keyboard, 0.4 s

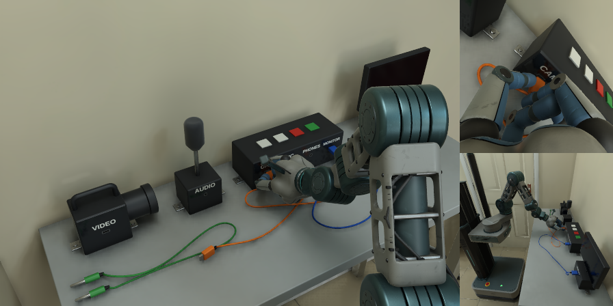R 89 733 874, -39 53 75, 88 -2 47, 14, tips 0 -13 154, -17 0 126, 0 20 159, 22 0 96. Base. Camera 785, -1 60 80, 100 2 0

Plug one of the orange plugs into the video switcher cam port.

> a3 r3 w4 x14
